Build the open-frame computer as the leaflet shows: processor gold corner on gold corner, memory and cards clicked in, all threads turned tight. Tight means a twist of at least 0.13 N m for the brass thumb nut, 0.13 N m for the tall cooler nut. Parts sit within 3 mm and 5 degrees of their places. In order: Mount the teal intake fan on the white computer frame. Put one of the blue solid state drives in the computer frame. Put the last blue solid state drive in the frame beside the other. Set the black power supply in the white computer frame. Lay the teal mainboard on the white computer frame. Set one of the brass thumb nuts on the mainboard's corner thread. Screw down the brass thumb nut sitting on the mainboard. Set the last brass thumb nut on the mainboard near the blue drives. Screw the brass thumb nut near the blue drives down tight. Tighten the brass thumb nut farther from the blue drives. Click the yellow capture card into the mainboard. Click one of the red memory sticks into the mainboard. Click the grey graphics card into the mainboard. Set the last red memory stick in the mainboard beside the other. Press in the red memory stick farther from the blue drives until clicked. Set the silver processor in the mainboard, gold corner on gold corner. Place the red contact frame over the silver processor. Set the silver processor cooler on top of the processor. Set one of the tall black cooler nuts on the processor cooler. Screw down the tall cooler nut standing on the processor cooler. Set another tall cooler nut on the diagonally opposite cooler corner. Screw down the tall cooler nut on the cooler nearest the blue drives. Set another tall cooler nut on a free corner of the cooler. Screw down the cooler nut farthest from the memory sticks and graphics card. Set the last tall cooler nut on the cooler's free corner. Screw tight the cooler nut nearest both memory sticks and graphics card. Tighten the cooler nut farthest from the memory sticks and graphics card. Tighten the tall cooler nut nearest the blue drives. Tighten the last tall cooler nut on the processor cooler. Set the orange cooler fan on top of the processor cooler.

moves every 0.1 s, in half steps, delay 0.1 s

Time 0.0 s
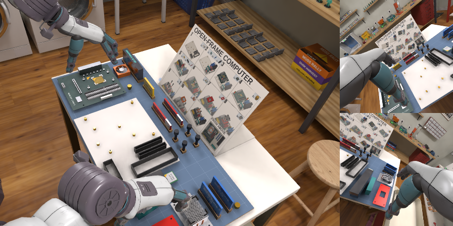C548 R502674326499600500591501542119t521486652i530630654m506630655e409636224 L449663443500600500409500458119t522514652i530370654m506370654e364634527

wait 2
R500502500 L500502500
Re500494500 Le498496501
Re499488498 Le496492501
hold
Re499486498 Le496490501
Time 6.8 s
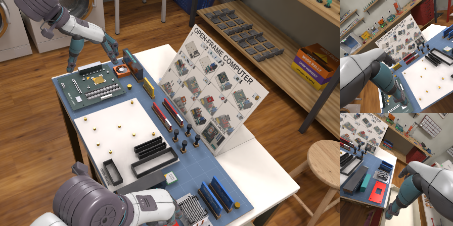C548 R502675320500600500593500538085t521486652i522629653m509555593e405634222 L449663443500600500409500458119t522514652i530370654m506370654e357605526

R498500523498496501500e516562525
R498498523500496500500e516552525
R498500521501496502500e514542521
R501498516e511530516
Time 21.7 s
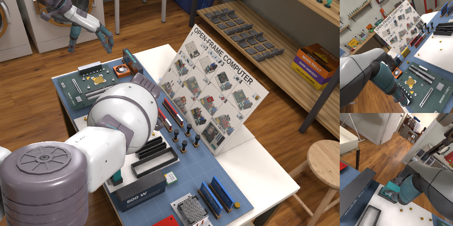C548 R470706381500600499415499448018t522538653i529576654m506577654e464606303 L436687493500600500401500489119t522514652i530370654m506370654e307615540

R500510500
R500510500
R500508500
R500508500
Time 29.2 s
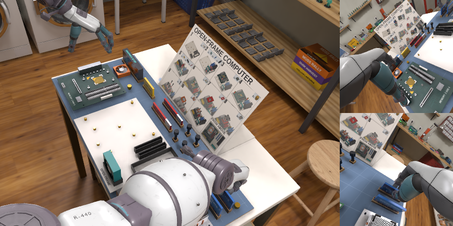C548 R558712364500600499585501553005t521544654i530569656m506569655e457612280 L436687493500600500401500489119t522514652i530370654m506370654e307615540

Rt500505498i500496498m500498498
Rt502515495i499492496m500497497
Rt503524491i499488494m500495496
Rt503524491i499486494
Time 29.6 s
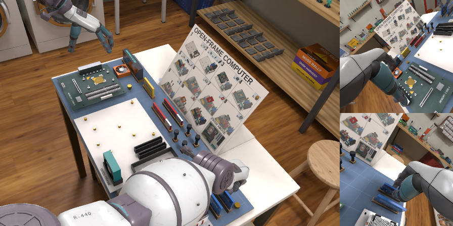C548 R558712364500600499585501553002t521545653i530568655m506568654e457612280 L436687493500600500401500489119t522514652i530370654m506370654e307615540

Ri499485494m501493497
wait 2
R500488500
R500472500
R500444500
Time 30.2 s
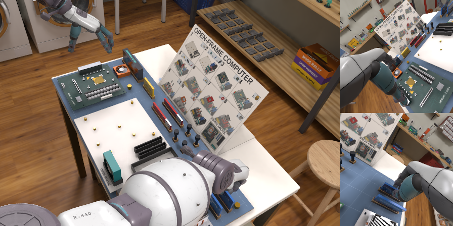C548 R558711364500600499585501553001t521546653i529568655m507568654e457611280 L436687493500600500401500489119t522514652i530370654m506370654e307615540

R499424502
R490416509500508500500e493452490
R476424517500518500500e493454490
R460448533501530502500e493474490
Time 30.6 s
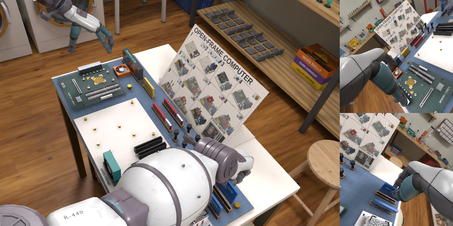C548 R557695365500600499587500549001t521546653i529568655m507568654e455602277 L436687492500600501401500489119t522514652i530370654m506370654e307615540

R444478543499542502500e501492502
R431490556498552501500e505504511
R422490567498562501500e512506528
R414492571500566500500 L500500500
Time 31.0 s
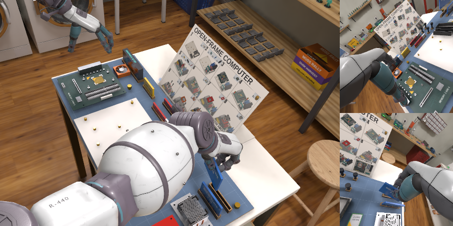C548 R546690373500600499597500524001t521546653i529568655m507568654e455602277 L436687492500600500401500489119t522514652i530370654m506370654e307615540

R413492571498568501500
R411494572498568501500
R411496574498568501500
R411496572497568503500e529488612
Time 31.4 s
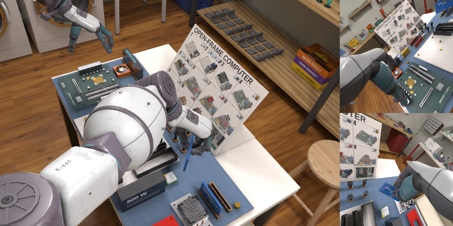C548 R525688389501600501595500469001t521546653i529568655m507568654e461601294 L436687492500600500401500489119t522514652i530370654m506370654e307615540

R411496572497568503500e524480624
R414494569497564503500
R421494565497558503500
R435512550497548503500e508508591
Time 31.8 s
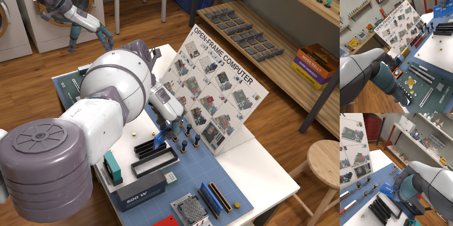C548 R507686403501600501570500429001t521546653i529568655m507568654e465600316 L436687493500600501401500489119t522514652i530370654m506370654e307615540

R453528539497536503500e504498576
R473548522499522502500e502504556
R488570510
R498566501499502502500
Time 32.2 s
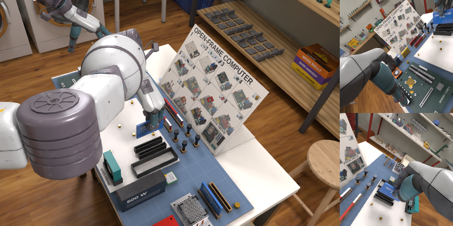C548 R498693409501600500552499415001t521546653i529568655m507568654e465602328 L436687493500600500401500489119t522514652i530370654m506370654e307615540

R498548501
R500522500
R500508500
hold
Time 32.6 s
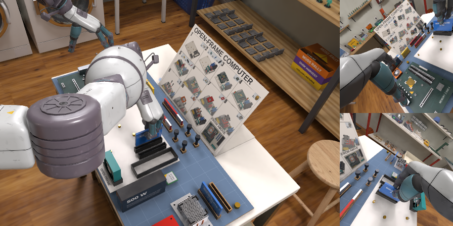C548 R498702410500600499552499415001t521546653i529568655m507568654e465606329 L436687492500600501401500489119t522514652i530370654m506370654e307615540

hold
hold
hold
R499504502497500497500
R497506505493498496500
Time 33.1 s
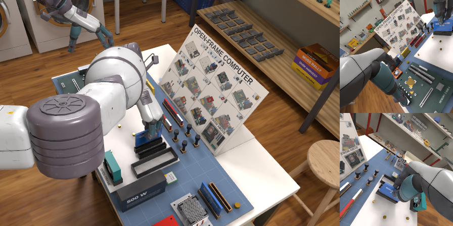C548 R498702410500600499552499415001t521546653i529568655m507568654e465606329 L436687492500600500401500489119t522514652i530370654m506370654e307615540

R497510505
R497510503495500497500
R498512501498500499500
R500510500
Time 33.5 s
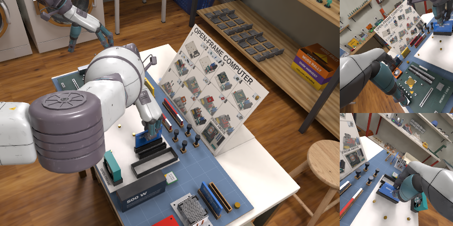C548 R498704410503600495553494415001t521546653i529568655m507568654e465607333 L436687493500600500401500489119t522514652i530370654m506370654e307615540

R502510499
R499512498t502522492i500484493
R498516499
R497518497
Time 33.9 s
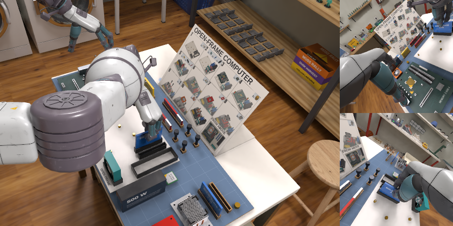C548 R498705410503600495553494415001t522546653i529568655m507568654e465608333 L436687492500600500401500489119t522514652i530370654m506370654e307615540

R495520497
R497520497
R497516497
R497516497
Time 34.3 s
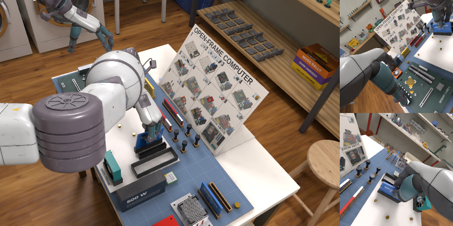C548 R499708410503600495553494415001t523546653i529568654m507568654e465609334 L436687492500600500401500489119t522514652i530370654m506370654e307615540

R495520497
R495520497
R495520497
R502502499500500500500
